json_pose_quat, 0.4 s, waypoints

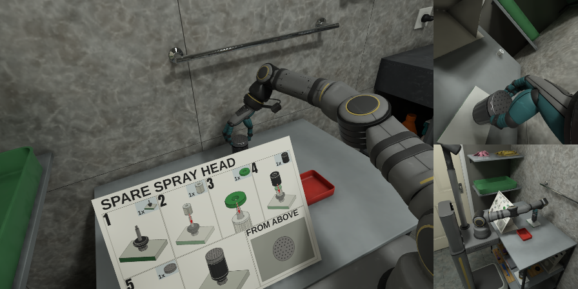R 632 39 129, 0 0 -100, 22 98 0, 47, tips 13 10 104, 18 69 105, 3 70 105. Base. Camera 9 337 575, 79 -27 -55, -39 -91 -10
{"arm": {"position": [0.632, 0.039, 0.129], "rotation": [0.001, 0.109, 0.994, 0.000], "gripper": 0.047, "thumb": [0.013, 0.010, 0.104], "index": [0.018, 0.069, 0.105], "middle": [0.003, 0.070, 0.105]}, "base": [0.000, 0.000, 0.000]}

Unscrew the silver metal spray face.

{"arm": {"position": [0.632, 0.038, 0.131], "rotation": [-0.001, 0.110, 0.994, 0.000], "gripper": 0.051, "thumb": [0.013, 0.007, 0.104], "index": [0.018, 0.071, 0.105], "middle": [0.003, 0.071, 0.105]}}
